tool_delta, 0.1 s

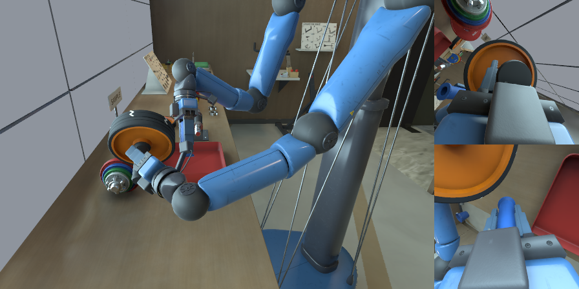R -85 339 718, 7 84 -53, -38 51 77, 33. L -195 322 589, -67 -5 74, -44 -78 -44, 36. Base. Camera 524, 1 43 90, 100 -2 0

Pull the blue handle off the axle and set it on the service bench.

R476485541482494500467 L499501499499499500464 B500500500
